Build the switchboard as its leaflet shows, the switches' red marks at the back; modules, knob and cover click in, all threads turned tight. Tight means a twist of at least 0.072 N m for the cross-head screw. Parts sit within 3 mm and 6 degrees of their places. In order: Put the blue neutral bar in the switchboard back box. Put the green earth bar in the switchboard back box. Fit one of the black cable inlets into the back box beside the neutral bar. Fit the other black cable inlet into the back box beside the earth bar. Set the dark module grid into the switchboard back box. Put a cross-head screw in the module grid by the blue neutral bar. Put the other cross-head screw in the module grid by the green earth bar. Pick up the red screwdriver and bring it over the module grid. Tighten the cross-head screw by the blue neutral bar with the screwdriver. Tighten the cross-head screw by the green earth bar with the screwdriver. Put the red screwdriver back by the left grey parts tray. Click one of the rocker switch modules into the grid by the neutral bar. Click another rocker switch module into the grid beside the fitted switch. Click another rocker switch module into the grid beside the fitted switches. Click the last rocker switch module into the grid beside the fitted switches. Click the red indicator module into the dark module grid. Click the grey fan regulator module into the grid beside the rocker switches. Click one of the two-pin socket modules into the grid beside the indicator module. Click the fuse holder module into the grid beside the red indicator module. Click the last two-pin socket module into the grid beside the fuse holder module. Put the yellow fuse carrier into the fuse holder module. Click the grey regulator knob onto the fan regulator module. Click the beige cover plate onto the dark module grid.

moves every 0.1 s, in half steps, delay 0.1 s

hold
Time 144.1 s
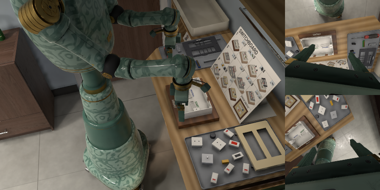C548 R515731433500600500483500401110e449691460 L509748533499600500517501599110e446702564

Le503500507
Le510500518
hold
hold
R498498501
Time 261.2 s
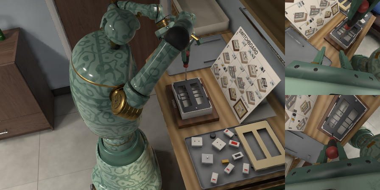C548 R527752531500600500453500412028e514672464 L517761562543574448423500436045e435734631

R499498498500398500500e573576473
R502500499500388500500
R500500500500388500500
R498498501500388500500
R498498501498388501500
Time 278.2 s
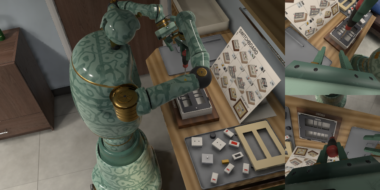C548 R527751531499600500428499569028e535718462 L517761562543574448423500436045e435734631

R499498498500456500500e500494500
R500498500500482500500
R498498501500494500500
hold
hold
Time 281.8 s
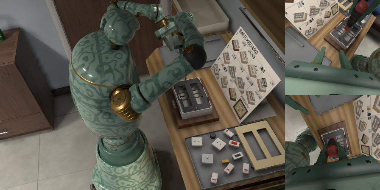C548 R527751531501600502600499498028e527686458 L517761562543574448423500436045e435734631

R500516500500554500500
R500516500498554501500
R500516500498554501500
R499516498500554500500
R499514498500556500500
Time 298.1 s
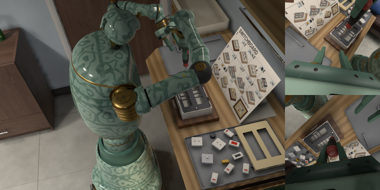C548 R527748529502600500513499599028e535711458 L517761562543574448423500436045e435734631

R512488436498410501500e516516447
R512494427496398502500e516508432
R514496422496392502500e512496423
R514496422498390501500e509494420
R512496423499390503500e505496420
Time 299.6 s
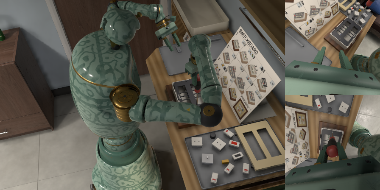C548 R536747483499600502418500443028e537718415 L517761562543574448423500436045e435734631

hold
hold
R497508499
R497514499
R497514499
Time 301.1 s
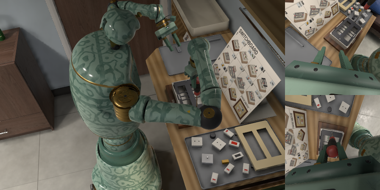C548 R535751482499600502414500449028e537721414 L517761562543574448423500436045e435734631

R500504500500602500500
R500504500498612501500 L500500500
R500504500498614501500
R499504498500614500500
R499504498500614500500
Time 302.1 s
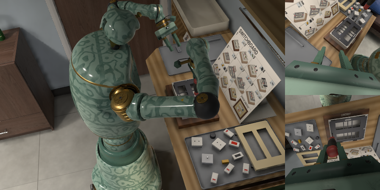C548 R535751483502600501493499600028e531698410 L517761562543574448423500436045e435734631

R499506498499614503500
R499506498498614501500
R499506498498614501500
R499504498500614500500
R499504498500614500500
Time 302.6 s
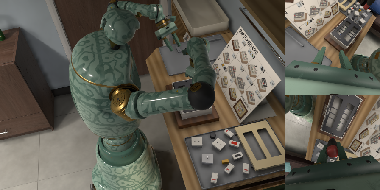C548 R535751482501600500583499556028e527686412 L517761562543574448423500436045e435734631

R499506498500614500500
R499506498498614501500
R499506498498614501500
R501504497500614500500
R501506497500614500500
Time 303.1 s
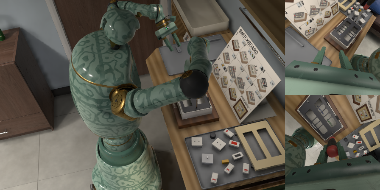C548 R535752482499600499590500456028e521676415 L517761562543574448423500436045e435734631

R500506500498614501500
R500506500498614501500
R499506498497614499500
R501504497499614498500
R501506497499614498500
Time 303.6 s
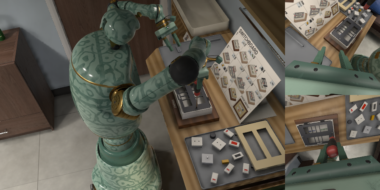C548 R535752483498600501507501400028e514665421 L517761562543574448423500436045e435734631

R501504497497614499500
R501504497497614499500
R501506497497614499500
R501506497497588499500
R501506497497544497500
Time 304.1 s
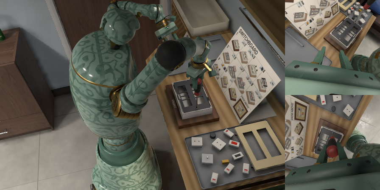C548 R535752483498600502421500439028e504656430 L517761562543574448423500436045e435734631

hold
hold
R503494497e503502492
R501486497497492499500e508508479
R499486498497454499500e540534450
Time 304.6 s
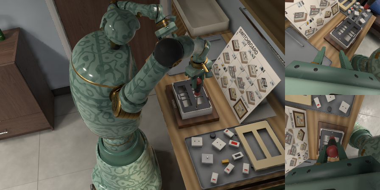C548 R535750483498600501419500441028e505657429 L517761562543574448423500436045e435734631

R496494500500412500500e574572424
R500498500501390502500e588598421
R504500498500388500500e572594445
R502500499500388500500
R497500499500388500500
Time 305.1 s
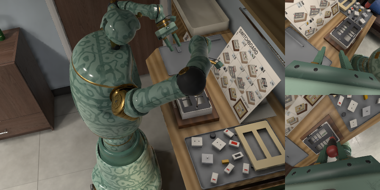C548 R536750482499600500500500400028e522677414 L517761562543574448423500436045e435734631

R497500499500388500500
R499500498500388500500
R500500500498388501500
R498500501498388501500
R498500501500388500500
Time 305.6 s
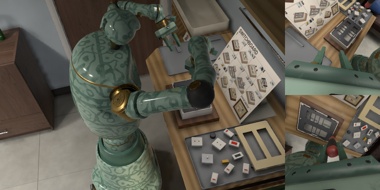C548 R536750482499600499586500450028e528689411 L517761562543574448423500436045e435734631

R499500498500388500500
R499500498500388500500e513534501
R500500500500388500500
R500498500500388500500
R500498500500388500500
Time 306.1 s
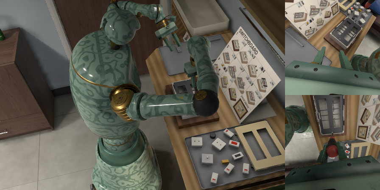C548 R536750482500600499587500550028e532699410 L517761562543574448423500436045e435734631

R500500500500388500500
R498500501500388500500
R498500501500388500500
R498500501499388498500
R500500500500386500500
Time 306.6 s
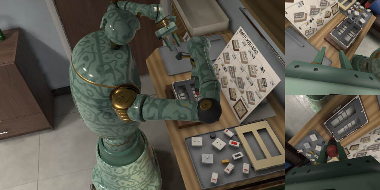C548 R536750482501600500501500600028e535710411 L517761562543574448423500436045e435734631

R499498498500386500500
R499498498500388500500e505532507
R498500501500388500500e502514504
R498500501500388500500e500504500
R498498501500388500500e500500500
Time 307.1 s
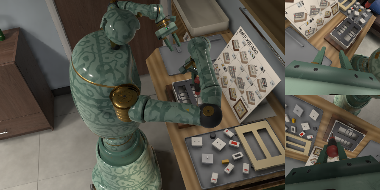C548 R536750482500600501414500551028e536717413 L517761562543574448423500436045e435734631

R499500498500388500500e499498498
R499498498500388500500e499498498
R499498498500388500500
R500498500500394500500
R500500500500434500500
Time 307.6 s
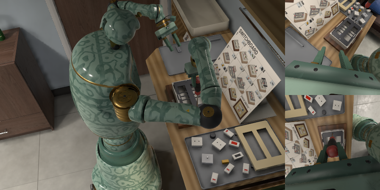C548 R536750482499600501412500453028e537720414 L517761562543574448423500436045e435734631

R497500499500476500500
hold
hold
hold
R499502503
R498504505
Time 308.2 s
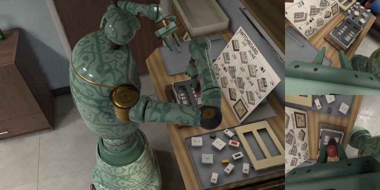C548 R536750482499600501417500443028e537721414 L517761562543574448423500436045e435734631

R498508505
R498512501500508500500
R497512499500546500500
R498508501500588500500
R500506500500610500500
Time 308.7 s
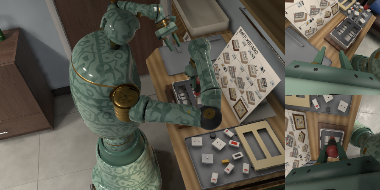C548 R535752483499600502407500464028e536719413 L517761562543574448423500436045e435734631

R500506500498614501500
R500506500498614501500
R499506498500614500500
R499506498500614500500
R499506498499614503500
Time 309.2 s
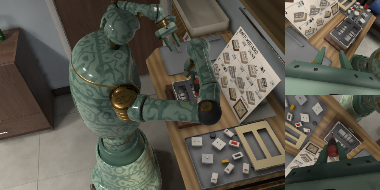C548 R536752483501600502422500562028e534707410 L517761562543574448423500436045e435734631

R500506500499614503500
R497506499499614503500
R497506499501614502500
R497506499501614502500
R498506501501614502500
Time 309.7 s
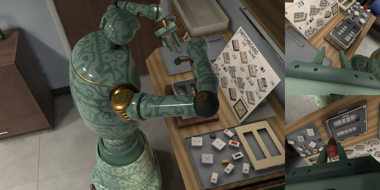C548 R536752483502600500514500599028e531695411 L517761562543574448423500436045e435734631

R498506501501614502500
R498506501501614502500
R498506501503614501500
R498506501503614501500
R498504501503616501500
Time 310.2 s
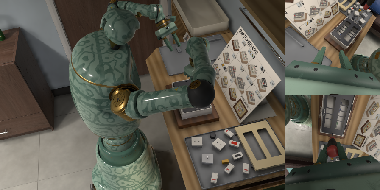C548 R535752483501600498593500538028e526684413 L517761562543574448423500436045e435734631

R498506501503616501500
R498506501502614499500
R498504501502614499500
R501504502501614502500
R501506502500614500500
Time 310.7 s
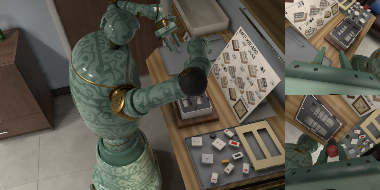C548 R535752483499600499579500438028e520673417 L517761562543574448423500436045e435734631

R498506501502614499500
R497506499502614499500
R500504500502616499500
R501506502500614500500
R500506500500614500500
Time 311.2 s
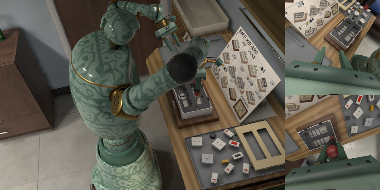C548 R535752483498600500486500401028e512662424 L517761562543574448423500436045e435734631

R500506500499614498500
R500504500499608498500
R500504500500568500500
R499504498500526500500
hold
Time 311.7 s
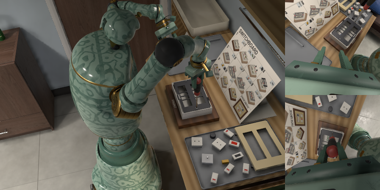C548 R535752483498600501418499443028e504656432 L517761562543574448423500436045e435734631

hold
R500494500
R500486500499492498500e506506484
R497488499500454500500e541536450
R496496500500412500500e576574424
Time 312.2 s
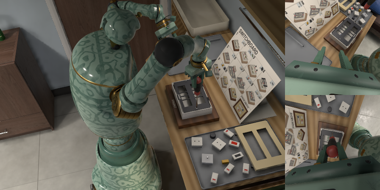C548 R535750483499600501421500438028e508659426 L517761562543574448423500436045e435734631

R500500500501392502500e589600423
R502500499500388500500e572594445
R502498499500388500500
R497498499500388500500
R497500499500388500500
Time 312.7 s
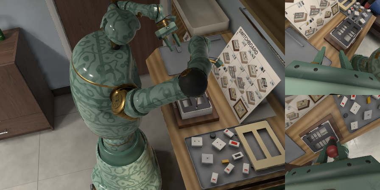C548 R535750483499600500510500400028e524679413 L517761562543574448423500436045e435734631

R500502500500388500500
R500500500498388501500
R498500501498388501500
R498500501500388500500
R499500498500388500500
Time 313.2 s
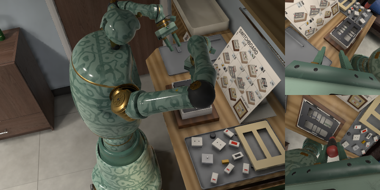C548 R535750483499600499591500459028e529691412 L517761562543574448423500436045e435734631

R499500498500388500500e514536496
R500500500500388500500
R500498500500386500500
R500500500500388500500
R498500501500388500500
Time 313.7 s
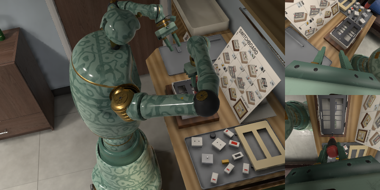C548 R536750483500600499581500558028e533702411 L517761562543574448423500436045e435734631

R498500501499388498500
R498500501500388500500
R499500498500388500500
R499498498500388500500
R500498500500388500500
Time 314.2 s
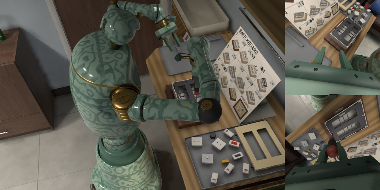C548 R536750483501600500491500600028e536713412 L517761562543574448423500436045e435734631

R498500501500386500500e505530507
R498500501500388500500e502516499
R497498499500388500500e500504500
R499498498500388500500e499502498
R500500500500388500500e499498498
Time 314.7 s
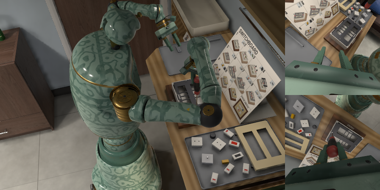C548 R535750483500600501409500541028e536717413 L517761562543574448423500436045e435734631

R500500500500388500500e499498498
R499498498500388500500
R499498498500394500500
R500500500500434500500
R498500501500476500500
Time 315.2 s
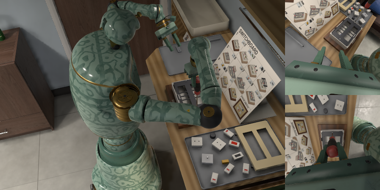C548 R536750482499600501415500447028e537721414 L517761562543574448423500436045e435734631

hold
hold
hold
R500506500
R500514500500508500500
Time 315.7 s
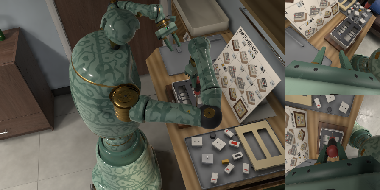C548 R536751483499600501417500444028e537721415 L517761562543574448423500436045e435734631

R497514499500546500500
R499508498500588500500
R499506498500610500500
R500506500498614501500
R500506500498614501500
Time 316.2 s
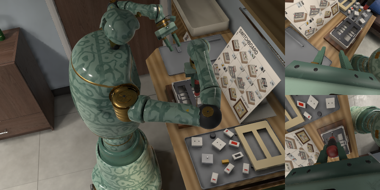C548 R536752483500600503401500515028e536715411 L517761562543574448423500436045e435734631

R499506498498614501500
R499506498499614503500
R499506498499614503500
R497506499499614503500
R497506499499614503500
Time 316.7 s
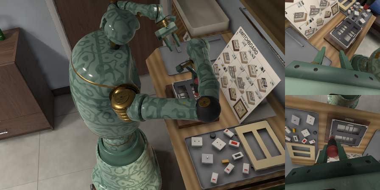C548 R536752483502600501463500593028e533702410 L517761562543574448423500436045e435734631

R497506499501614502500
R497506499501614502500
R498506501501614502500
R498508501501614502500
R498506501501614502500
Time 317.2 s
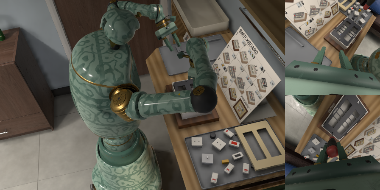C548 R535752483502600499562500579028e529690412 L517761562543574448423500436045e435734631

R498506501503614501500
R498506501503614501500
R498506501503614501500
R498506501503616501500
R498506501503616501500
